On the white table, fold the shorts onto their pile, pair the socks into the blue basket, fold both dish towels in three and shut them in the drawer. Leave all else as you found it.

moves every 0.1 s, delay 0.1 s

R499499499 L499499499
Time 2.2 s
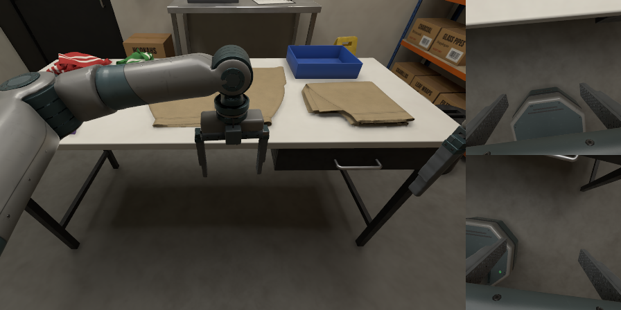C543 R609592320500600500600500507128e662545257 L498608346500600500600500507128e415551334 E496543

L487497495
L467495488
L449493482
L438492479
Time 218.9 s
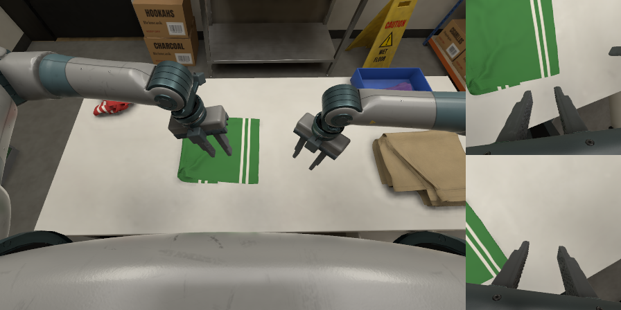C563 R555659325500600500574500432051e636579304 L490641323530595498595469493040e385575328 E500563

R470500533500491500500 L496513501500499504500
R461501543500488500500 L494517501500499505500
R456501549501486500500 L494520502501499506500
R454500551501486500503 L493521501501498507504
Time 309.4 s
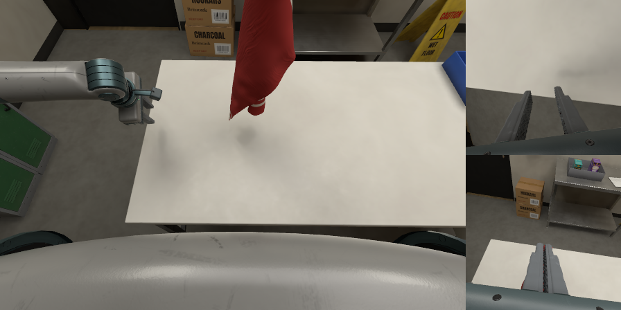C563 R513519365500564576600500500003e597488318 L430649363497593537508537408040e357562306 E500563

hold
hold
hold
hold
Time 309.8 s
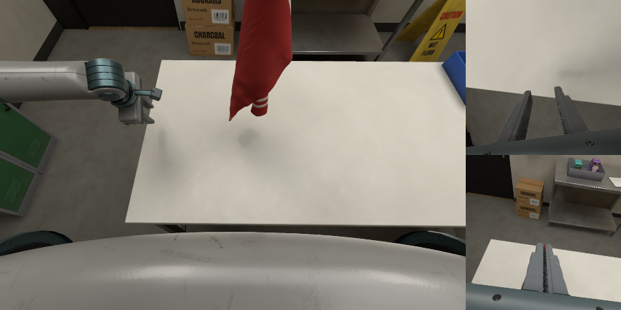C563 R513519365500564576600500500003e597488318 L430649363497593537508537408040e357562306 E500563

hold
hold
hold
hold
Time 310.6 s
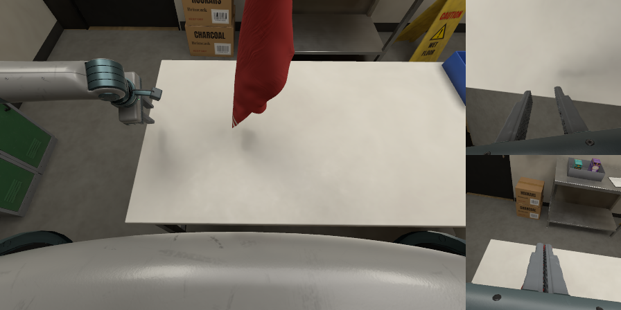C563 R513519365500564576600500500003e597488318 L430649363497593537508537408040e357562306 E500563

hold
hold
hold
hold
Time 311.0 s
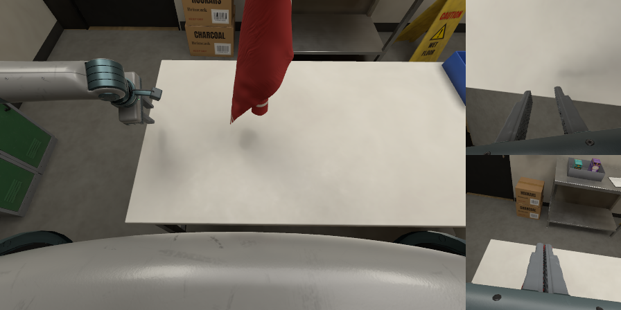C563 R513519365500564576600500500003e597488318 L430649363497593537508537408040e357562306 E500563

hold
hold
hold
hold
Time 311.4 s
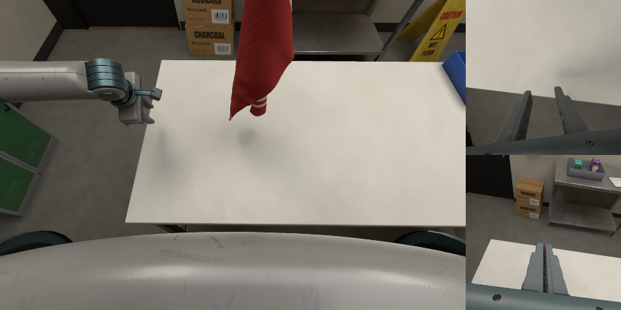C563 R513519365500564576600500500003e597488318 L430649363497593537508537408040e357562306 E500563

hold
hold
hold
hold
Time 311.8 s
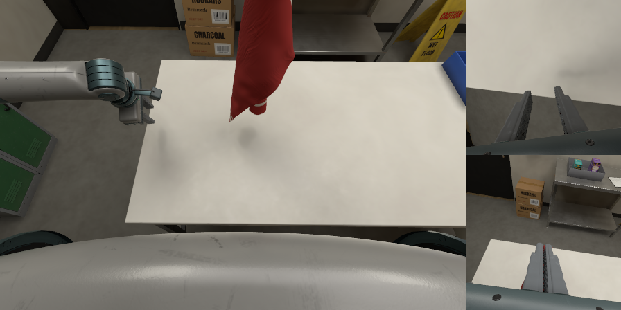C563 R513519365500564576600500500003e597488318 L430649363497593537508537408040e357562306 E500563

hold
hold
hold
hold
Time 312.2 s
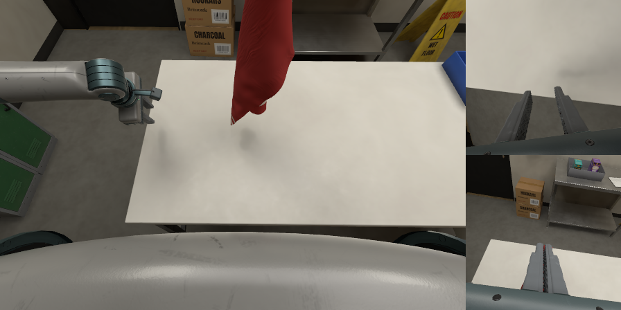C563 R513519365500564576600500500003e597488318 L430649363497593537508537408040e357562306 E500563

hold
hold
hold
hold
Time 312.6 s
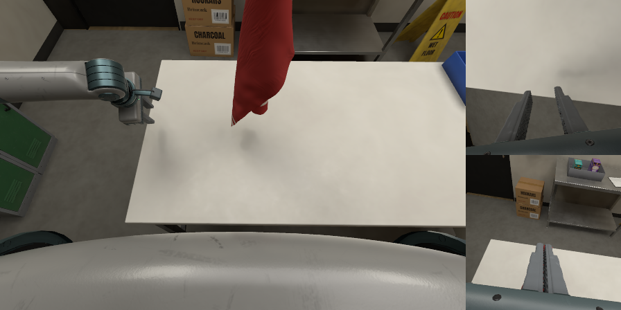C563 R513519365500564576600500500003e597488318 L430649363497593537508537408040e357562306 E500563

hold
hold
hold
hold
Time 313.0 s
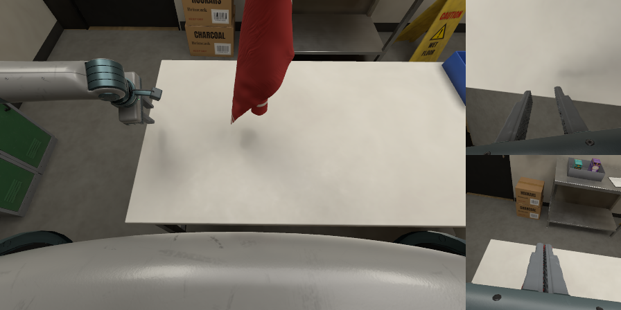C563 R513519365500564576600500500003e597488318 L430649363497593537508537408040e357562306 E500563

hold
hold
hold
hold
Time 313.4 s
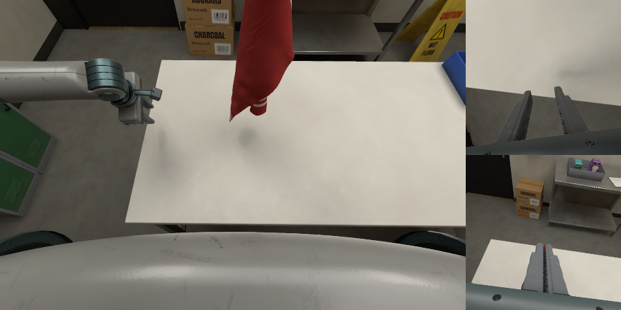C563 R513519365500564576600500500003e597488318 L430649363497593537508537408040e357562306 E500563

hold
R500500497501497500500 L503495498499501497500
R500499495501494500500 L506490497498502493500
R499499493500489500500 L509483497497504488500
R498499492500485500500 L512478496496505484503
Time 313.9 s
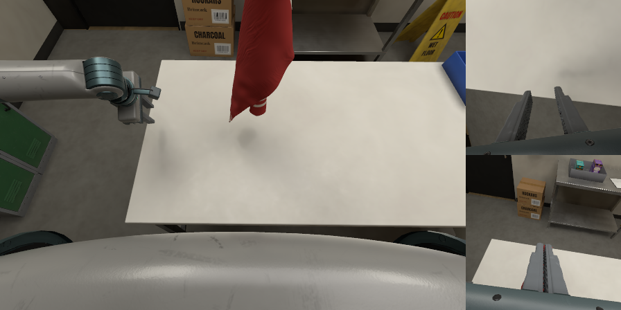C563 R513519364498564577600500502003e598488318 L431648363500593537509536407040e356562305 E500563

R498499491500483500500 L513474496495506482500
R498500491500482500500 L514472495495506481500
R497499491500482500500 L514471496495506480500
R497499491500482500500 L515471495495507480500
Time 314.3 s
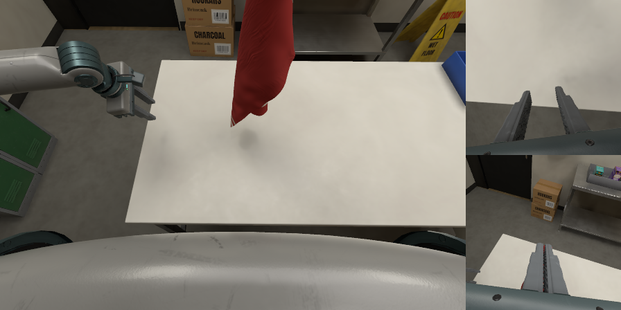C563 R512519362487564576598500517003e605493317 L434642362516593532509531405043e350558298 E500563

R497499490500482501500 L515471495495507480500
R497499490500482501500 L514471495495506480500
R497499489500482501500 L514471495495506480500
R498499489500482500500 L514470495495506480503
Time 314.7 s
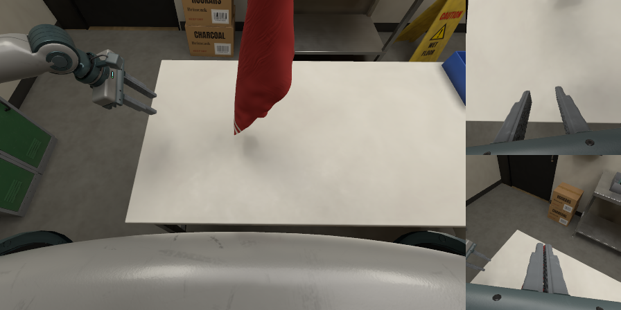C563 R511519360472564571593500537003e612498317 L438633361539589524508523403043e346556292 E500563

R498499489500482500500 L514470495495507480500
R498499489500481500500 L513470495495506481500
R498499489500481500500e517519497 L513469495495506481500
R498499489500482500500 L513469495495506480500
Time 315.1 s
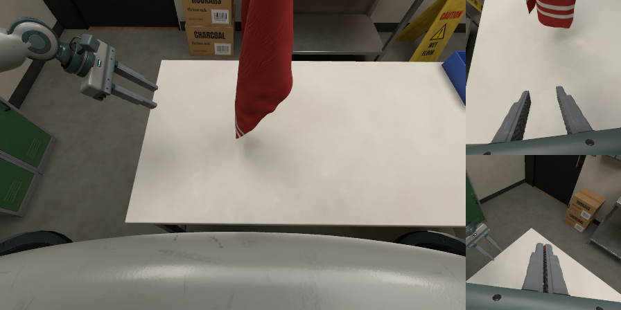C563 R509519356456564563582500557003e618505316 L443622359561578514505515401046e344557288 E500563

R498499489501482500500 L513469494494507480500e500506499
R498499488500482500500 L513468495494507480503
R498499488500482501500 L513468495495507480500
R498500488500482500500 L513468495495506480500
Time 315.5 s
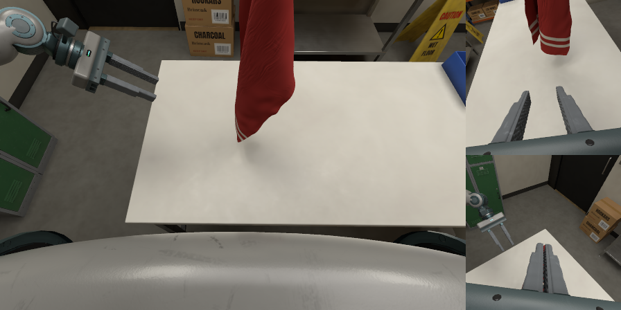C563 R508519353444564553569500573003e623510315 L447613358577563505500508400046e343559287 E500563

R498499488500482500500 L512468494495506480500
R499499488500482500500 L511468494495506481500
R499498489500485501500 L509473495496505484500
R500500491500488501500 L507479496497504487500
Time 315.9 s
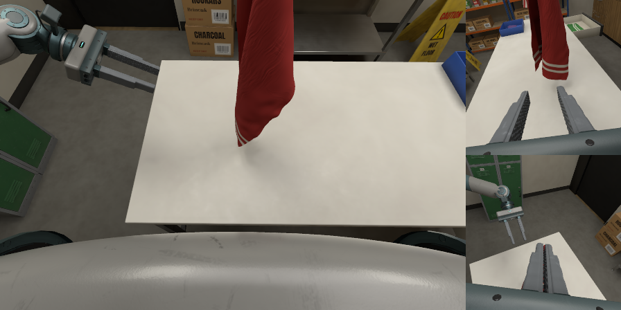C563 R507519350435564540552500585003e625516316 L450603356589545496494502400049e344563288 E500563

R500499494 L504487497
R500500497500496500500
R500499498
hold
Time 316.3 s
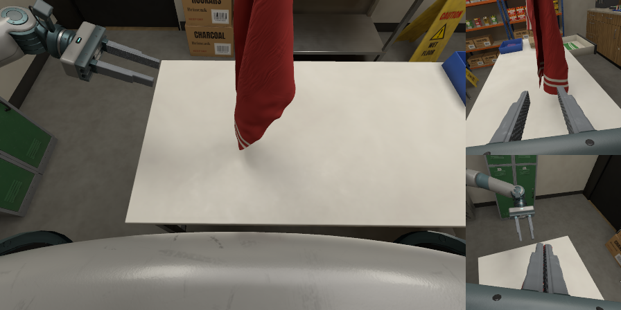C563 R507519348431564533544500590003e626519316 L452598355593535492491501400049e345565288 E500563

hold
L501499499
hold
hold
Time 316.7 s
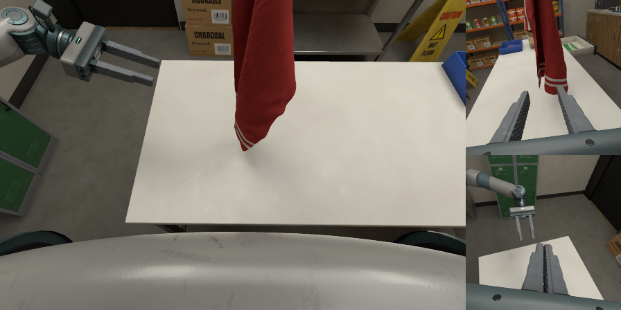C563 R507519348431564533543500590003e626519316 L452597355594534492491501400049e345565288 E500563

L502499499
hold
hold
hold
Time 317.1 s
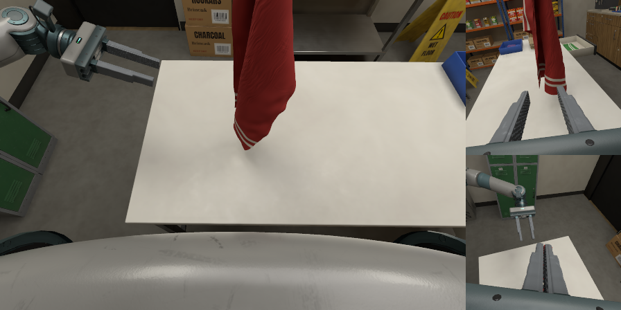C563 R507519348431564533543500590003e626519316 L452597356594534492491501400049e345565288 E500563

hold
hold
hold
hold
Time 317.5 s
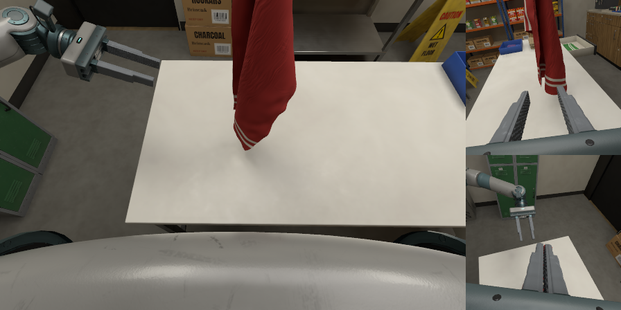C563 R507519348431564533543500590003e626519316 L452597356594534492491501400049e345565288 E500563

hold
hold
hold
hold
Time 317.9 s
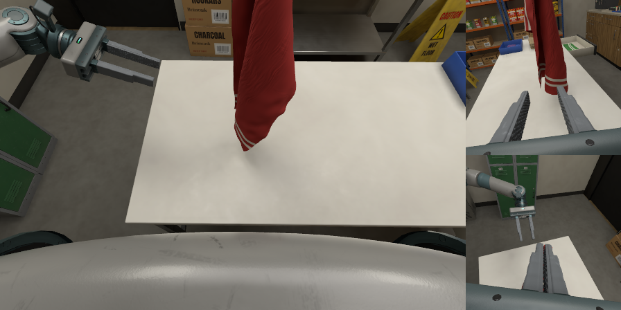C563 R507519348431564533543500590003e626519316 L452597356594534492491501400049e345565288 E500563

hold
hold
hold
hold
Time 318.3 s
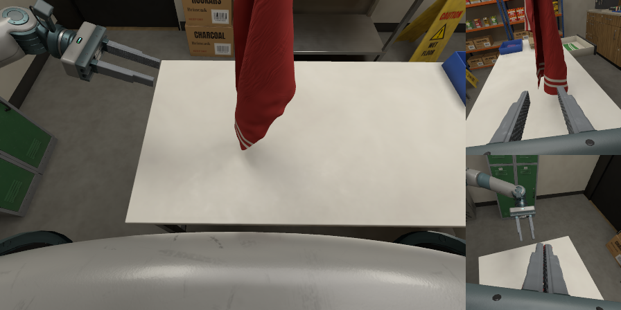C563 R507519348431564533543500590003e626519316 L452597356594534492491501400049e345565288 E500563

hold
hold
hold
hold
